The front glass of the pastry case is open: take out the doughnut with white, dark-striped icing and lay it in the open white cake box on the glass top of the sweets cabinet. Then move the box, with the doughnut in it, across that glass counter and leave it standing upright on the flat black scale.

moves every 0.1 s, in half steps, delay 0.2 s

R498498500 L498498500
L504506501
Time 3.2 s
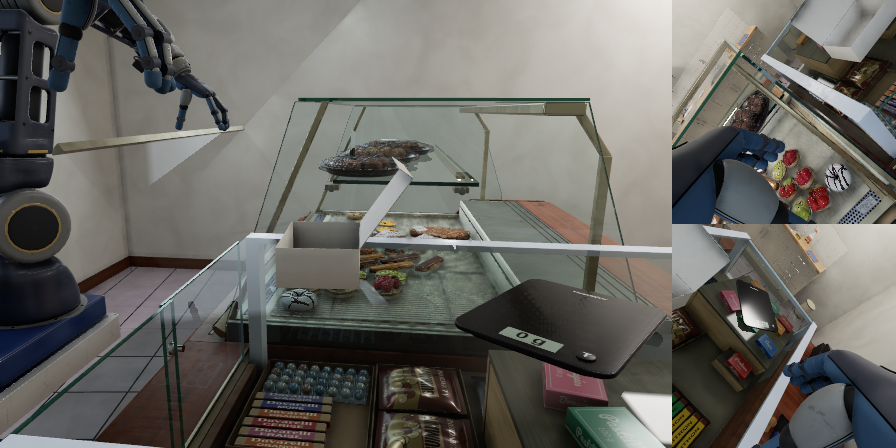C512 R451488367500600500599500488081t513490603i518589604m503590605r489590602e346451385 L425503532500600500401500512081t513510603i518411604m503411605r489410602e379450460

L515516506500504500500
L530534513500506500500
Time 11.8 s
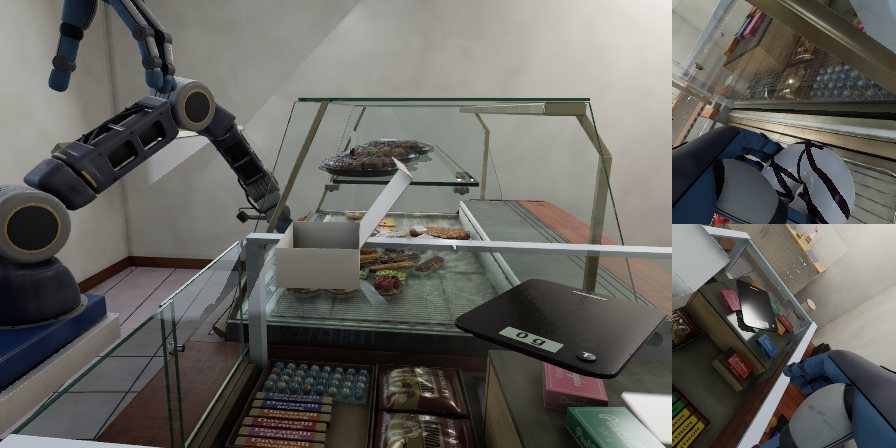C512 R451488367500600500599500488081t513490603i518589604m503590605r489590602e346451385 L473586544500600500418500558068t513504605i517425606m503423605r490428602e423491505

L455396497500518500500
L453398497500518500500
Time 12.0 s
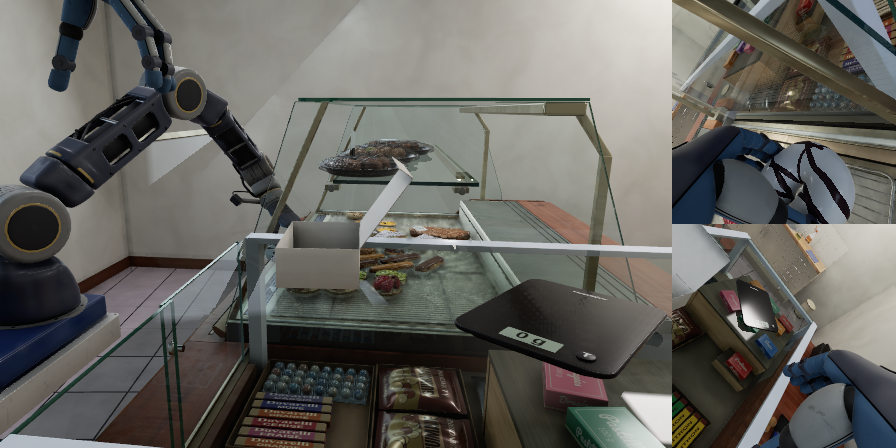C512 R451488367500600500599500488081t513490603i518589604m503590605r489590602e346451385 L469578544500600500421500561068t513504605i517425606m503423605r490428602e420486503

L451398496500518500500
L452398492500518500500
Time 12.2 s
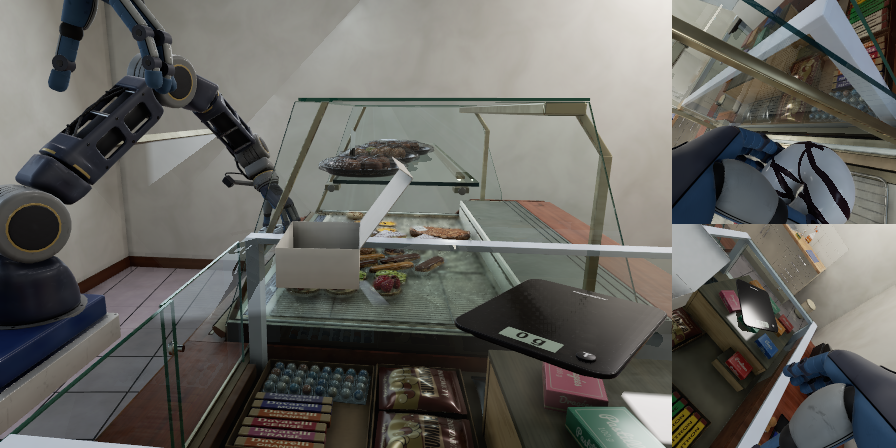C512 R451488367500600500599500488081t513490603i518589604m503590605r489590602e346451385 L464565544500600500426500568067t513504605i517425606m503423605r490428602e416480501

L454402478500518500500e473460467
L455406464498520500500
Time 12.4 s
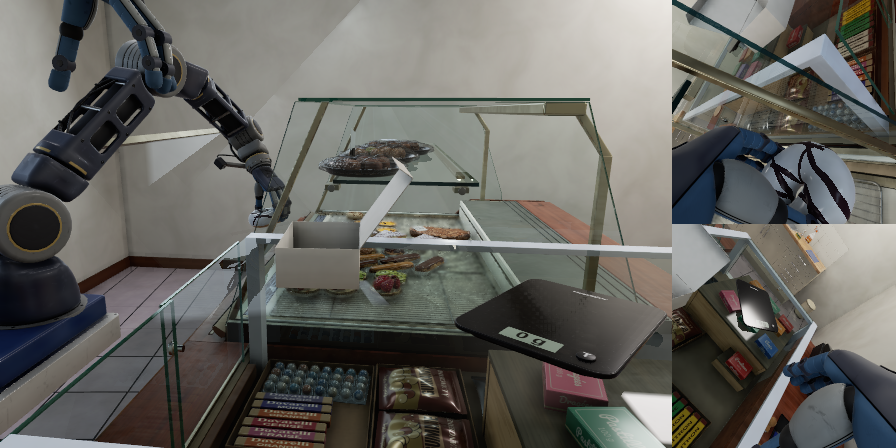C512 R451488367500600500599500488081t513490603i518589604m503590605r489590602e346451385 L459554543500600500431500572067t513504605i517425606m503423605r490428602e412476498

L463418441498522500500
L468434422500522500500
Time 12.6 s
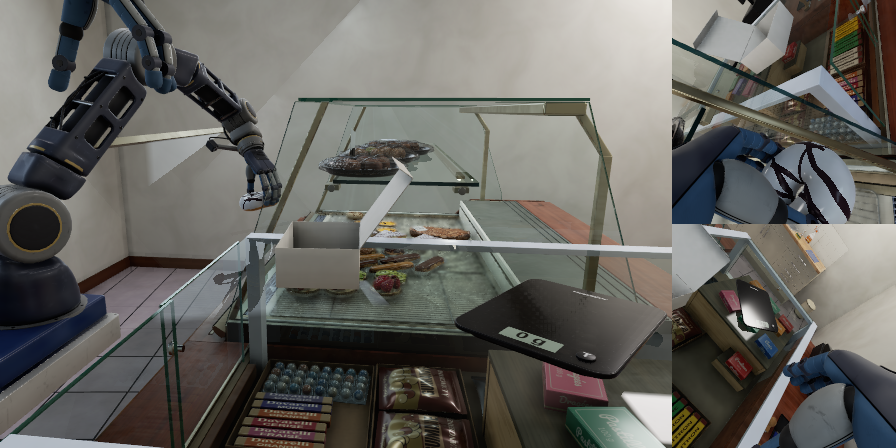C512 R451488367500600500599500488081t513490603i518589604m503590605r489590602e346451385 L454544541500600500436500577067t513504605i517426606m503423605r490428602e409471495

L476452406500520500500
L482466397500518500500
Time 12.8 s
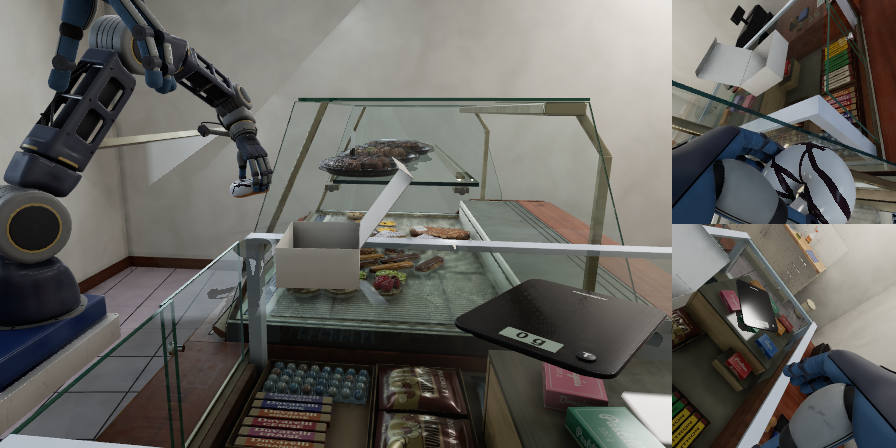C512 R451488367500600500599500488081t513490603i518589604m503590605r489590602e346451385 L450535534500600500443500582067t513504605i517426606m503423605r490428602e405466489

L485476391500518500500
L487480392500518500500r500501500
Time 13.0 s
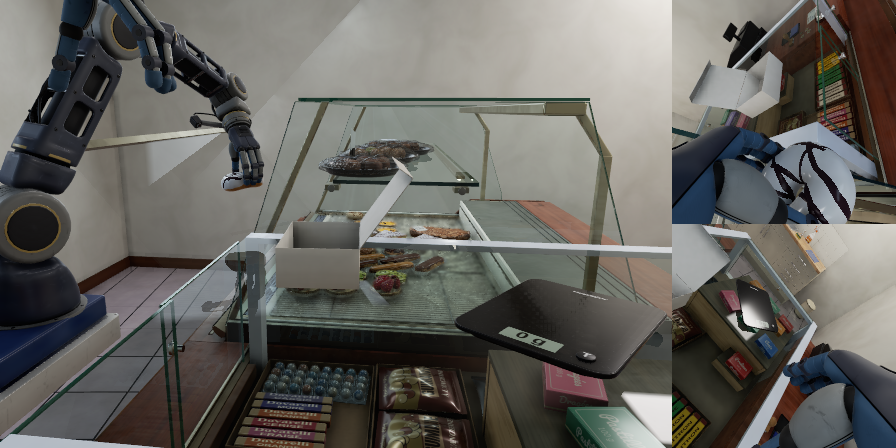C512 R451488367500600500599500488081t513490603i518589604m503590605r489590602e346451385 L448532526500600500447500585067t513504605i517426606m503423605r490428602e401461482

L494482391500518502500
L501484393500518502500
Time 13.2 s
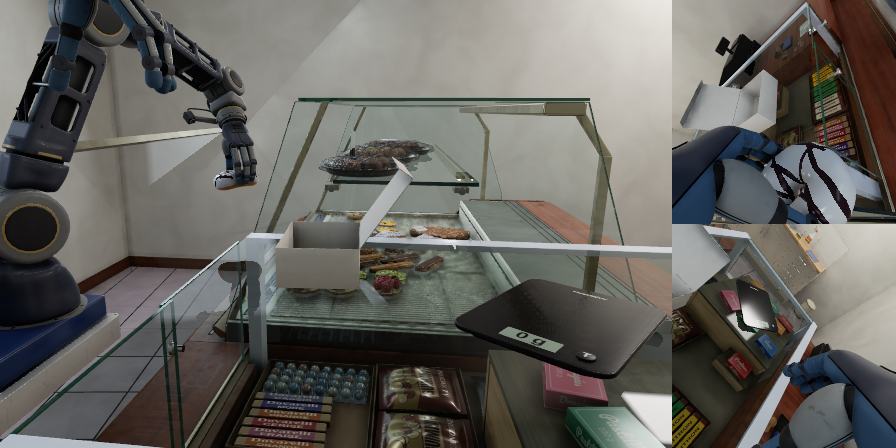C512 R451488367500600500599500488081t513490603i518589604m503590605r489590602e346451385 L447529511501600500454500589067t513504605i517426606m503423605r490428602e397456474

L514486394498520500500m500501500
L525488397498520500500
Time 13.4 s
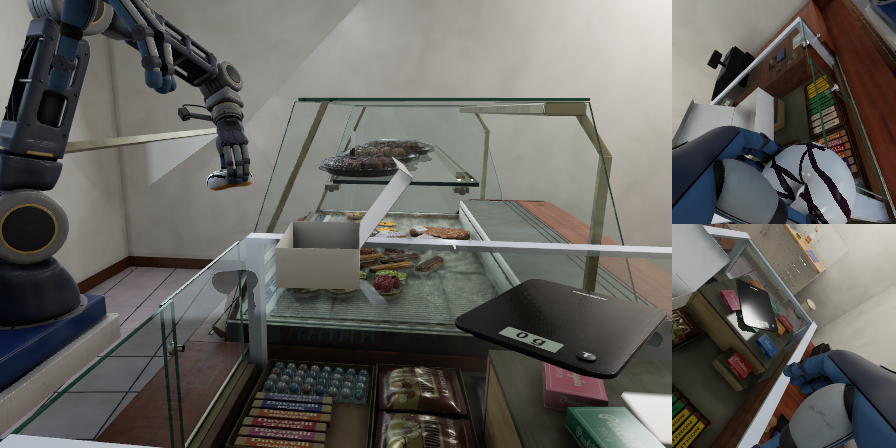C512 R451488367500600500599500488081t513490603i518589604m503590605r489590602e346451385 L446527500500600501461499592067t513504605i517426606m503423605r490428602e393453467

L541492401500520500500
L554494406500520500500i500502500
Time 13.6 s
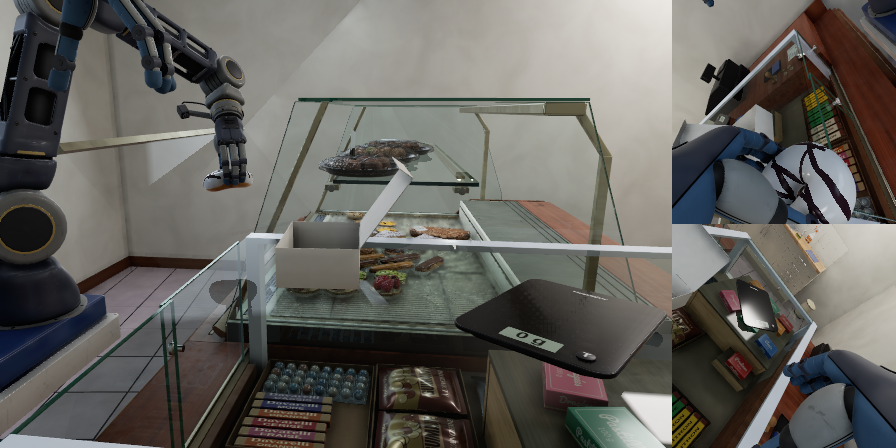C512 R451488367500600500599500488081t513490603i518589604m503590605r489590602e346451385 L448526488500600500468500595067t513504605i517426606m503423605r490428602e390452462

L568498416498518500500
L576502424498518500500
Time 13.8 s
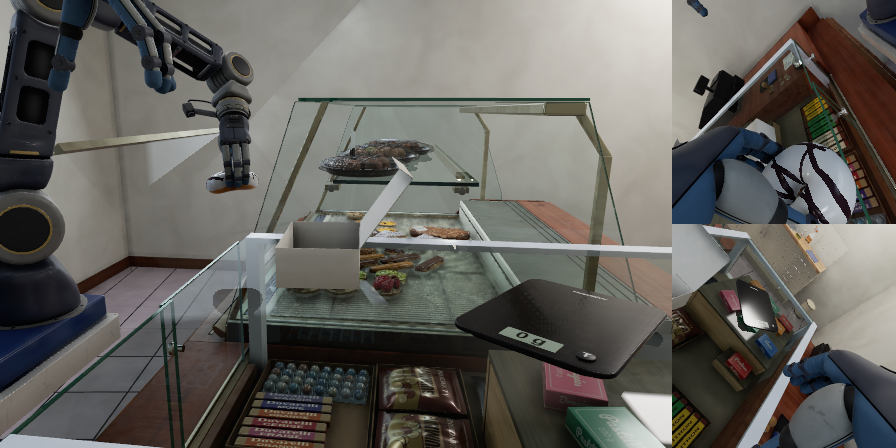C512 R451488367500600500599500488081t513490603i518589604m503590605r489590602e346451385 L452525480500600500473500596067t513504605i517426606m503423605r490428602e389451459

L581506429500518498500r500501500
L583506432500518498500
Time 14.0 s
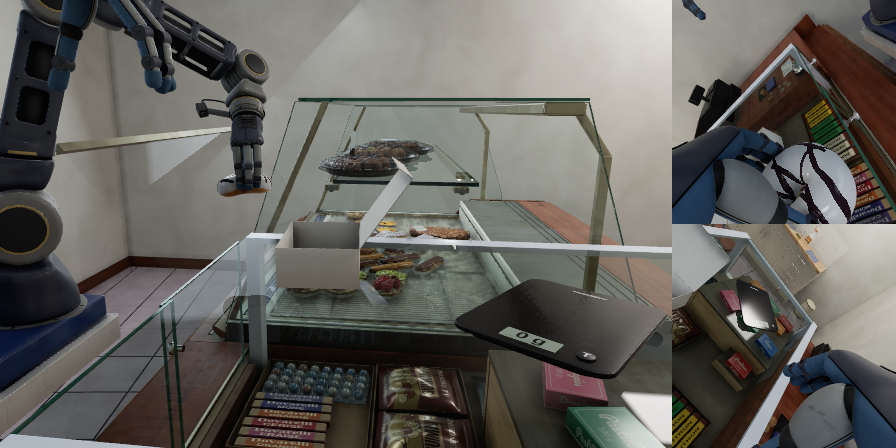C512 R451488367500600500599500488081t513490603i518589604m503590605r489590602e346451385 L461525469500600500482500598066t513504605i517426606m503423605r490428602e392451458

L582506434500516500500i500501500
L582506434500516500500t500499500
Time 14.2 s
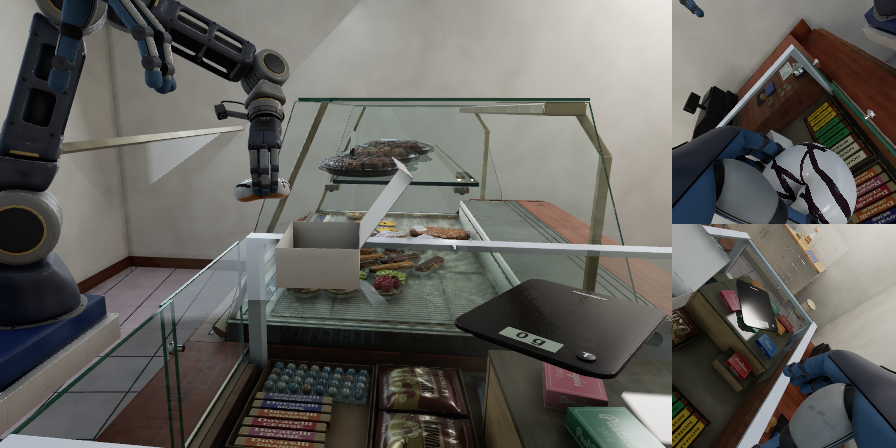C512 R451488367500600500599500488081t513490603i518589604m503590605r489590602e346451385 L468526463500600500487500599066t513504605i517426606m503423605r490428602e398453459

L579504437499516498500
L572504441499516498500
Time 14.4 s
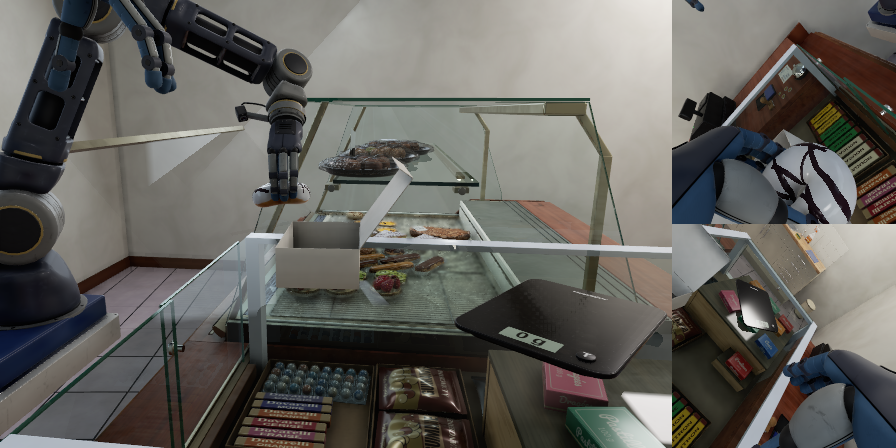C512 R451488367500600500599500488081t513490603i518589604m503590605r489590602e346451385 L479527454499600500494500600066t513504605i517426606m503423605r490428602e405456459

L554502456500512500500r500501500
L536500470500508500500t499500500
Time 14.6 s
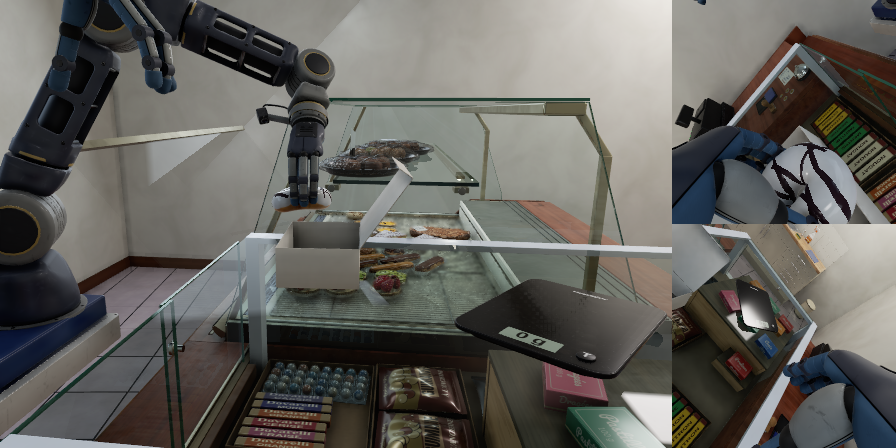C512 R451488367500600500599500488081t513490603i518589604m503590605r489590602e346451385 L488528447500600500501500600067t513504605i517426606m503423605r490428602e413459459

L518498486i500500499
Lr500501500
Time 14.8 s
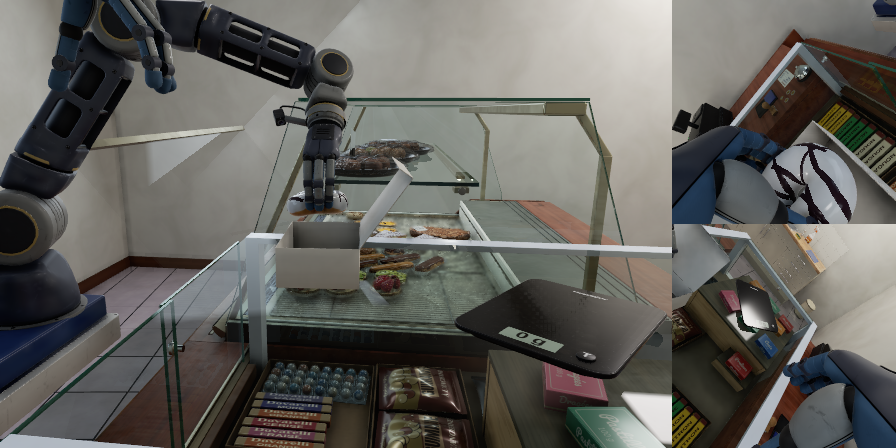C512 R451488367500600500599500488081t513490603i518589604m503590605r489590602e346451385 L494528443499600500505500600067t513504605i517426606m503423605r490429602e419462459

L498498500t500499500
Lr500502500
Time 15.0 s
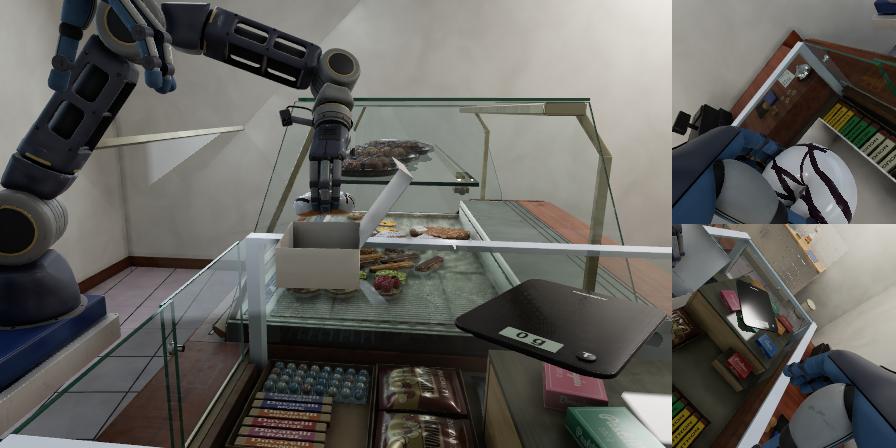C512 R451488367500600500599500488081t513490603i518589604m503590605r489590602e346451385 L495528442500600500506500600068t512505605i517426605m503423605r490429602e422464459

L498500500i500501501
L496512499m500501500
